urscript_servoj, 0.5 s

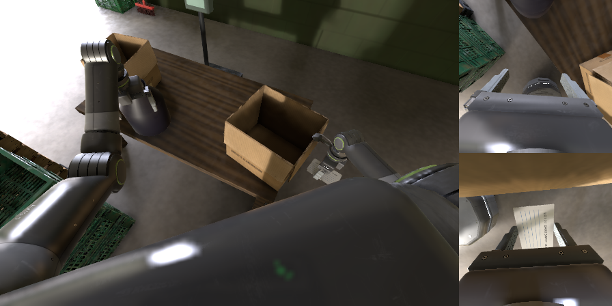R joints -11 42 91 43 -81 -34, 325 -492 125, 0 1 -100, 53 -85 -1, 76. L joints 52 1 66 6 -114 13, 648 138 353, 4 0 -100, 0 -100 0, 110. Torso joints 595. Camera 118 -23 849, 48 -16 -86, -31 -95 0
servoj([-0.1853, 0.7376, 1.5925, 0.7437, -1.4078, -0.5884]) # right
rq_move(79) # right
servoj([0.9111, 0.0124, 1.1466, 0.1052, -1.9835, 0.2327]) # left
rq_move(0) # left
set_torso([0.595])

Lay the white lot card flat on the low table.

servoj([-0.1725, 0.6964, 1.5318, 0.7050, -1.3708, -0.6247]) # right
rq_move(80) # right
